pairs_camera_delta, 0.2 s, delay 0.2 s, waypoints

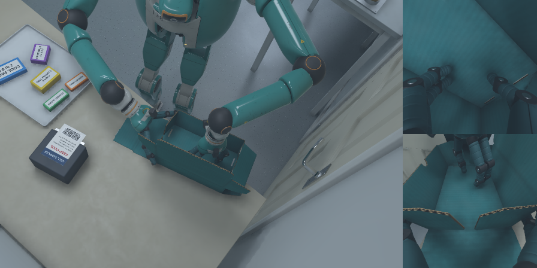R -106 18 1180, 69 61 40, -39 77 -51, 126, tips 0 -97 130, 12 102 129, -12 91 136. L 15 90 1184, -16 54 83, 96 -11 26, 59, tips 0 39 145, 12 -38 146, -12 -38 147. Base. Camera 1963, 17 -42 -89

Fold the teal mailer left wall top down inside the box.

R: position x=+1 y=+5 z=-2 rotation rx=+2.7 ry=+1.7 rz=+2.0 thumb thumb_x=+0 thumb_y=+25 thumb_z=+14 index index_x=+0 index_y=-17 index_z=+12 middle middle_x=+0 middle_y=-15 middle_z=+7 | L: position x=-1 y=+4 z=+9 rotation rx=-0.1 ry=-0.5 rz=+0.4 grip=+1 thumb thumb_x=+0 thumb_y=-2 thumb_z=+0 index index_x=+0 index_y=-4 index_z=+0 middle middle_x=+0 middle_y=+1 middle_z=+0 | base forward=+0 left=+0 turn_left=+0.0
